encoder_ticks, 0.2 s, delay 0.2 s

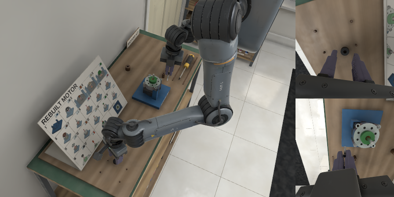R joints -18 8 -37 118 -30 -100 -36, 217 -31 181, 1 0 -100, 97 23 0, 8. L joints -18 -6 36 98 -30 -78 -121, 252 408 58, 0 0 -100, 91 -41 0, 37. Torso joints 651. Base. Camera -37 849 1087, 23 -59 -78, -90 -44 6
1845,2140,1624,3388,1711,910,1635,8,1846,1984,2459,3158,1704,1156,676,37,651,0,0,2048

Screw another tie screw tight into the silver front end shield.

1912,2037,1616,3294,1619,874,1409,5,1845,1983,2460,3158,1704,1156,675,37,651,0,0,2048
